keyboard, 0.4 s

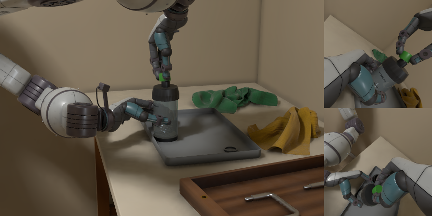R 2 303 1357, 6 98 -19, -32 20 93, 21, tips 21 36 153, 29 77 154, 6 77 154. L 2 427 1350, 97 24 7, 8 0 -100, 63, tips 21 -16 153, 30 -98 155, 6 -100 155. Camera 498, 0 29 96, 100 0 0

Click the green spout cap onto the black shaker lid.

R> d1 s6 x15 L> x15
